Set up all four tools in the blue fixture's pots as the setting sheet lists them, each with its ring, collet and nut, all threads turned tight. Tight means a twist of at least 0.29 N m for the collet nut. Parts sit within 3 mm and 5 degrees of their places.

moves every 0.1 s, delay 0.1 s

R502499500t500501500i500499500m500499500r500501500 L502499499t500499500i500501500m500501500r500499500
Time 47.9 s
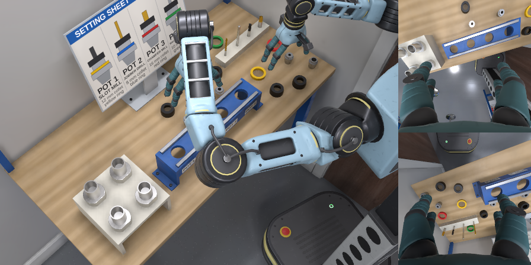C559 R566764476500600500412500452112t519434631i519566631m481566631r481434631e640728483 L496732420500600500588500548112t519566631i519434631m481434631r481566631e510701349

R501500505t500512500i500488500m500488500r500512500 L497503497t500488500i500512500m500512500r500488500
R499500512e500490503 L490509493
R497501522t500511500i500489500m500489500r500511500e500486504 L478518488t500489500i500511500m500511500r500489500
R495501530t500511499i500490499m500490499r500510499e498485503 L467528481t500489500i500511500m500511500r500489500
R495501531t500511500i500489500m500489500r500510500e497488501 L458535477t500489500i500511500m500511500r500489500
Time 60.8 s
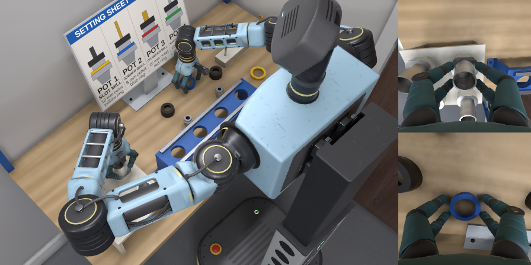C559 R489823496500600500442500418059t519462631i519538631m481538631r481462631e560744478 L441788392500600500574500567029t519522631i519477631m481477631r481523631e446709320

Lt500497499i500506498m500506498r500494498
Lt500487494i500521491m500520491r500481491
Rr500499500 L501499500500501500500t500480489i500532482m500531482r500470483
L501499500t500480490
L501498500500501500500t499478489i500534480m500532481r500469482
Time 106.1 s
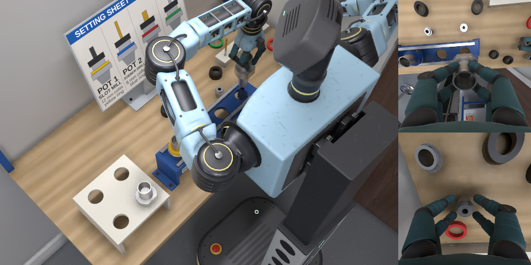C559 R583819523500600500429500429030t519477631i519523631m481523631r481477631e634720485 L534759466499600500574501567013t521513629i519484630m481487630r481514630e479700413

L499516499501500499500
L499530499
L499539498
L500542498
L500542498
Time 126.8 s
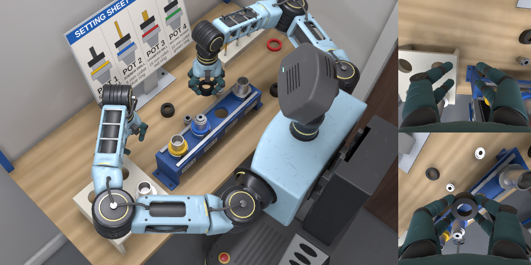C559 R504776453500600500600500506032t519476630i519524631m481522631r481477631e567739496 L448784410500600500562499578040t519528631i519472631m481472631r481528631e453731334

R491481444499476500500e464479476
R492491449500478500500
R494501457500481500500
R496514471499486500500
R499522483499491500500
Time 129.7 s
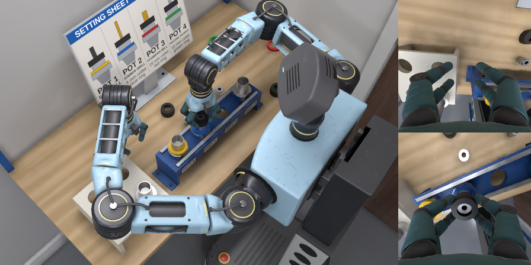C559 R500781429500600500591500541032t519476630i519524631m481522631r481477631e551737486 L448784410500600501562499578040t519528631i519472631m481472631r481528631e453731334

hold
hold
hold
R501501500500502500500
R501501500500515500500
R501501500500531500500e501498501
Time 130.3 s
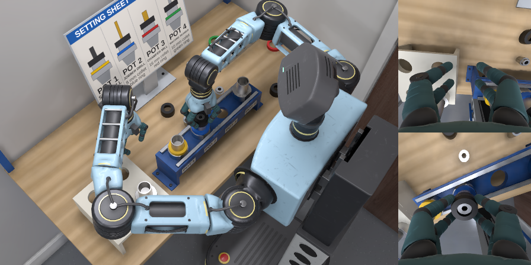C559 R500782429500600500591500541032t519476630i519524631m481522631r481477631e551737486 L448784410500600501562499578040t519528631i519472631m481472631r481528631e453731334

R501500500500547500500
R501500500500559500500
R501500500500565500500e501494500
R502500500500568501500
R502500500500569501500
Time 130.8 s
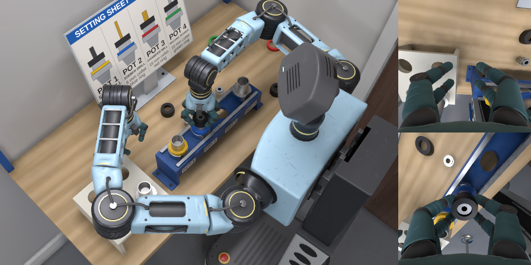C559 R500782429500600500598500481032t519476630i519524631m481522631r481477631e551736486 L448784410500600501562499578040t519528631i519472631m481472631r481528631e453731334

R502500500500570500500
R502500500500570500500e501493500
R502500500500570500500
R503500500500570500500
R503500499500570500500
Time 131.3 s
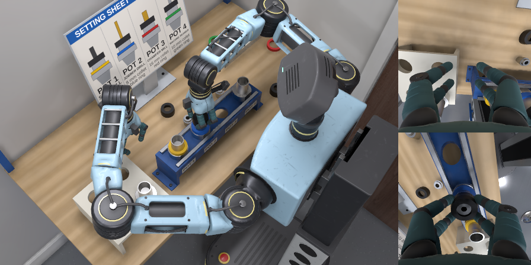C559 R500782430500600500540500408032t519476630i519524631m481522631r481477631e551733486 L448784410500600501562499578040t519528631i519472631m481472631r481528631e453731334

R503500499500570500500
R503500499500570500500e501495500
R503500499500570500500
R503500499500569500500e502492500
R503500499500569500500
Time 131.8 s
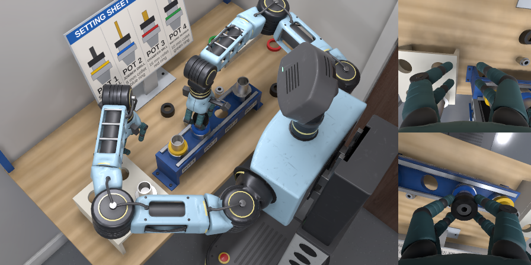C559 R500782430500600500447501415032t519476630i519524630m481522631r481477631e551731486 L448784410500600500562499578040t519528631i519472631m481472631r481528631e453731333

R502500498500569500500
R502500498499570500500e502493500
R502500498500570500500
R502500498500570500500
R502500498500570500500e502491499
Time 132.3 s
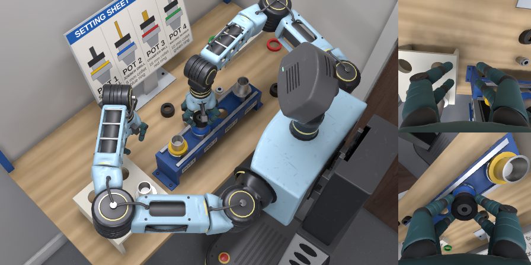C559 R500782430501600500400501496032t519476630i519524630m481522631r481477631e552728486 L448784411500600500562499578040t519528631i519472631m481472631r481528631e453731333

R502500498500570501500
R501500498500570501500
R501500498500569501500
R501500498500569500500e501489497
R500500498499569500500
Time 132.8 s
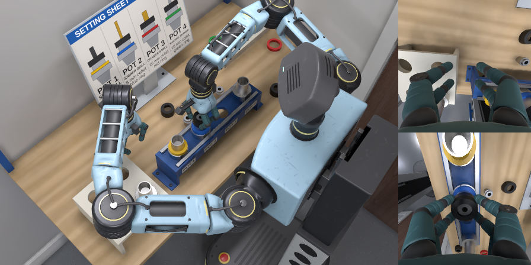C559 R501782430500600500440500580032t519476630i519524631m481522631r481477630e553725485 L448784410500600500562499578040t519528631i519472631m481472631r481528631e453731334

R500500498499569500500
R500500498500564500500
R500500498500555500500
R500500499500537500500
hold
